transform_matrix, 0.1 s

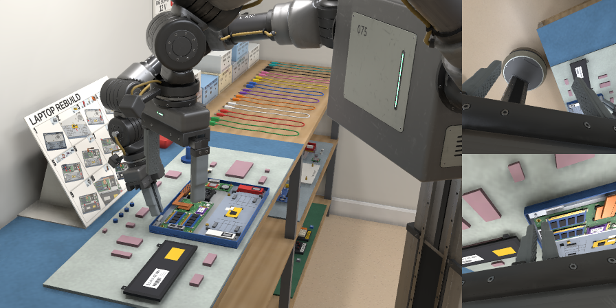R 450 -379 64, -27 20 -94, -61 -79 0, 9. L 531 124 370, 0 0 -100, 34 -94 0, 110. Base. Camera 742 981 766, -31 -88 -37, -95 31 4
right matrix: 0.745 -0.612 -0.265 0.450 -0.576 -0.791 0.204 -0.379 -0.335 0.001 -0.942 0.064; gripper: 0.009
left matrix: 0.940 0.342 -0.002 0.531 0.342 -0.940 0.004 0.124 -0.001 -0.004 -1.000 0.370; gripper: 0.110
base: 0.000 0.000 0.000

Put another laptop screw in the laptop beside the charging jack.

right matrix: 0.571 -0.796 -0.203 0.456 -0.750 -0.606 0.266 -0.402 -0.335 0.000 -0.942 0.070; gripper: 0.016
left matrix: 0.940 0.342 -0.002 0.531 0.342 -0.940 0.004 0.123 0.000 -0.004 -1.000 0.371
